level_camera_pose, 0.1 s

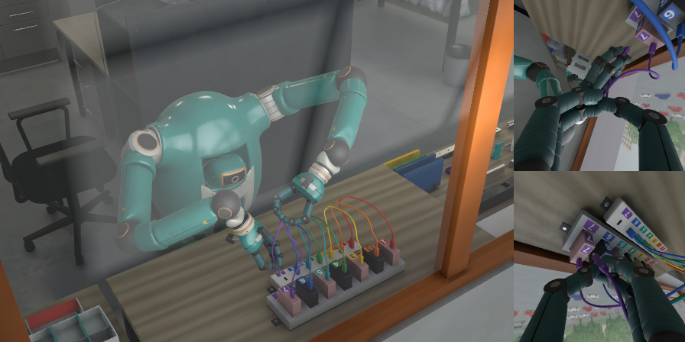R 9 1076 1171, 50 87 1, 29 -18 94, 0, tips 0 -6 143, 12 11 147, -12 -1 143. L 26 972 1220, -66 54 -52, 73 29 -62, 0, tips 0 7 130, 12 -4 131, -12 -3 131. Base. Camera 1233, -2 55 83, 100 4 0
R502769543550587501529482594000t500500500i500500500m500500500 L507743555434554448573529438000t500500500i500500500m500500500 B500500500

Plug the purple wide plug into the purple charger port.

Rt500528480i500469483m500484490 Lt500503497i500496498m500495497
